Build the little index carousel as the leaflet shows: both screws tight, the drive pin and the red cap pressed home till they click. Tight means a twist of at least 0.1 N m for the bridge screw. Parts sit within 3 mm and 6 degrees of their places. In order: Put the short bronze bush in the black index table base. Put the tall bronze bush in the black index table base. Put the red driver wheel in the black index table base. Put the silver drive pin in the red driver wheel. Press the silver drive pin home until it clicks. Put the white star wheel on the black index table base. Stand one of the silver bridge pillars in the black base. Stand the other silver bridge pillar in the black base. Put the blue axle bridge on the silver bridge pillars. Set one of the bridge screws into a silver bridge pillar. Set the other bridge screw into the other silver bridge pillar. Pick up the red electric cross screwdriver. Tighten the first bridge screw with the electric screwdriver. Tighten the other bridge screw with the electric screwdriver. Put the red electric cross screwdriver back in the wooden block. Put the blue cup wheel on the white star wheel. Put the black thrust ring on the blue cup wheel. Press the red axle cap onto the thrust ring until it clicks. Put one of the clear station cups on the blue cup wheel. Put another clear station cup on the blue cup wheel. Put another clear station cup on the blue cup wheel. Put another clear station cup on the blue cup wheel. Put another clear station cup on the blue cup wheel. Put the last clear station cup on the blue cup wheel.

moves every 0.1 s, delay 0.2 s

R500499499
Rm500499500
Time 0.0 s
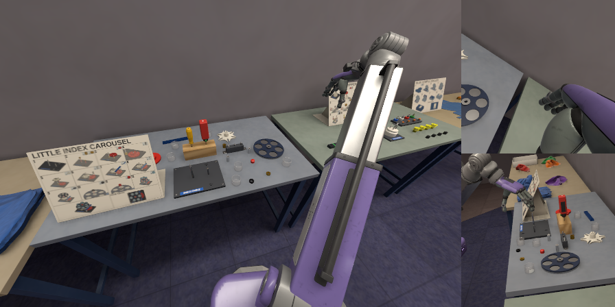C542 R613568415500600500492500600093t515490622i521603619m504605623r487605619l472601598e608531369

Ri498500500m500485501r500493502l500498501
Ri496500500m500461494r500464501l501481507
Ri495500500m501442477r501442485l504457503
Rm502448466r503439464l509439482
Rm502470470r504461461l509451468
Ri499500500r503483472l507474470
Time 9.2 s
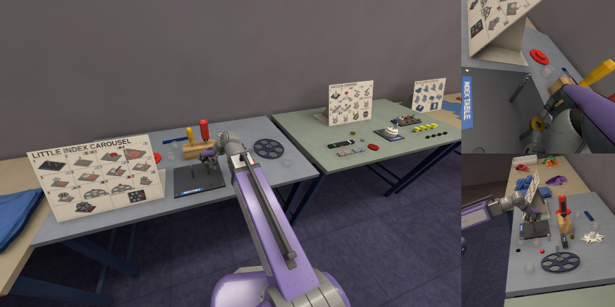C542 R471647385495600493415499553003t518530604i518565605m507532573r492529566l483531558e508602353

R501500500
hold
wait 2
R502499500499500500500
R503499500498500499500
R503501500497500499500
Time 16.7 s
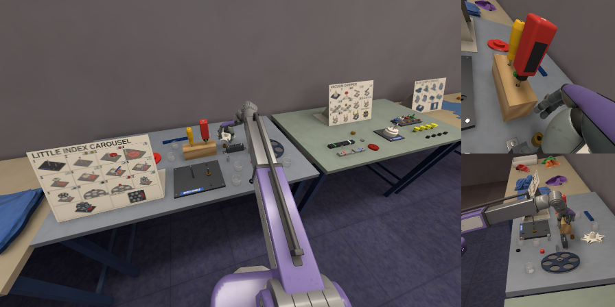C542 R493637436488597479415501552052t515515622i523582623m506582623r492532578l482532570e528593411

R500522508t500499500i500497500m500496500
R501515502t500499500m500497500
R501507499t500500499
Rt500502500i500496500
Rt500503500m500498500l501500500
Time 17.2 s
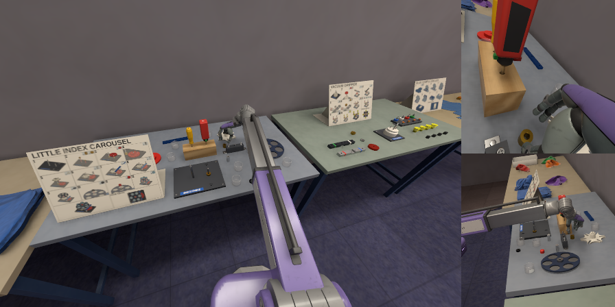C542 R492647445487597478414500552043t515518622i523578623m506575623r492532578l482532570e527602419

Rt501507499i500494499m500496499r500499496l501499497
Rt500500499i500499500m500500499r499500500l500500501
Rt500499500m500502500l500500501
Rr500500502
R501498499
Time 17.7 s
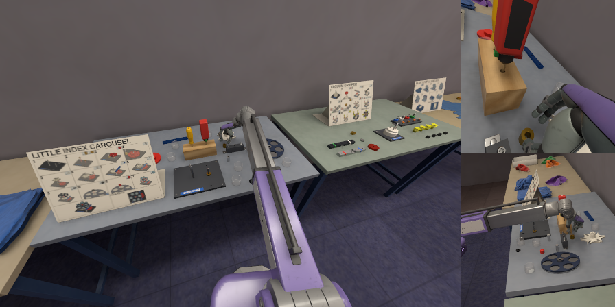C542 R492647445487597478414500552035t515523621i523573623m506572622r491531577l482532569e527602419

hold
hold
Rr500500499
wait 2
R501503499
R501507499500501501500t500502500i500499500m500499500
R500513499t500504500i500497500m500498500r500500499
R500516499t500501500m500499500
R500514499t500503500i500494500m500496500
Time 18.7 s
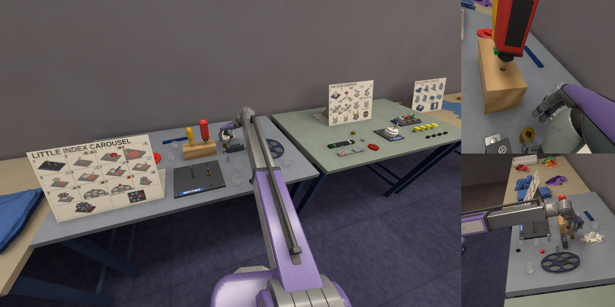C542 R492649445486597478415500552038t515521622i523574623m506574623r492531578l482532570e527604419

R501508499t500504500i500493500m500495500
R501503499500500500500i500493500
R501501499t500504500i500492499m500495500
R501501499t500504500i500493499m500495500
Rt500504500i500497499m500495500
